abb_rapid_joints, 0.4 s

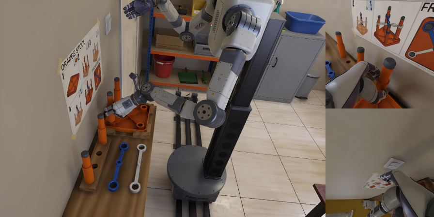R joints 26 32 -12 124 -105 56 -82, 505 -66 544, -3 99 14, 90 8 -43, 96, tips 15 -12 123, 21 106 124, 4 106 125, -13 107 122, -28 104 102. L joints 15 38 -48 98 -19 -56 139, 576 226 128, 61 -39 -69, -54 -84 1, 29, tips 15 -23 124, 24 -67 125, 6 -67 125, -10 -42 56, -22 -41 51. Torso joints 887. Base. Camera 347 1073 839, -2 -78 -62, -99 -5 10
T_ROB_R: MoveAbsJ [25.8,31.6,-11.8,124.2,-105.0,56.2,-81.5], vmax, fine, tool0;
T_ROB_R: g_MoveTo 96.0;
T_ROB_R: Set_thumb [14.9,-12.0,123.1];
T_ROB_R: Set_index [21.1,105.6,124.2];
T_ROB_R: Set_middle [3.9,106.3,125.3];
T_ROB_R: Set_ring [-12.6,106.7,121.6];
T_ROB_R: Set_little [-28.1,104.4,102.2];
T_ROB_L: MoveAbsJ [14.7,37.7,-48.0,97.5,-19.3,-56.4,138.7], vmax, fine, tool0;
T_ROB_L: g_MoveTo 29.1;
T_ROB_L: Set_thumb [15.0,-22.9,124.3];
T_ROB_L: Set_index [24.1,-66.7,125.2];
T_ROB_L: Set_middle [5.7,-67.3,125.0];
T_ROB_L: Set_ring [-10.0,-42.2,56.0];
T_ROB_L: Set_little [-21.7,-41.4,50.9];
Set_torso [887.0];
Set_base [0.0,0.0,0.0];

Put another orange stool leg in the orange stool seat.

T_ROB_R: MoveAbsJ [26.0,31.6,-11.9,124.0,-105.0,56.3,-81.5], vmax, fine, tool0;
T_ROB_L: MoveAbsJ [17.2,43.9,-51.2,96.3,-13.3,-42.6,134.1], vmax, fine, tool0;
T_ROB_L: g_MoveTo 14.7;
T_ROB_L: Set_thumb [17.0,-44.4,118.3];
T_ROB_L: Set_index [22.6,-56.3,122.4];
T_ROB_L: Set_middle [5.3,-55.7,121.1];
T_ROB_L: Set_ring [-10.5,-41.7,56.6];
T_ROB_L: Set_little [-21.3,-41.4,50.8];
Set_torso [886.2];
